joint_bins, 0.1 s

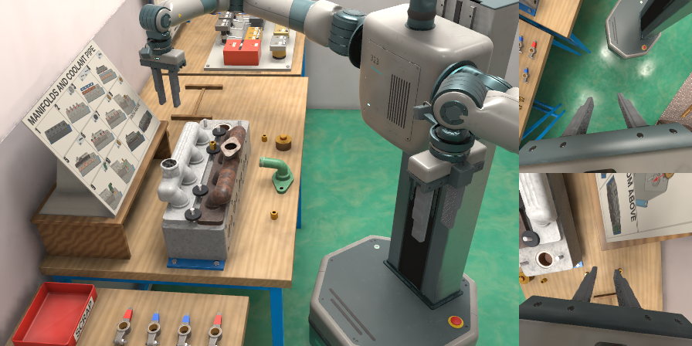R joints 101 74 -95 102 -86 95 -9, 528 -514 169, 0 1 -100, 60 -80 -1, 40. L joints 140 79 -109 134 -63 105 -34, 354 402 289, 0 0 -100, -100 2 0, 58. Torso joints 617. Base. Camera 955 901 970, -36 -71 -60, -88 48 -4

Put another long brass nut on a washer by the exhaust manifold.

125 130 126 119 126 124 89 79 128 128 128 128 128 128 128 115 128 128 128 128
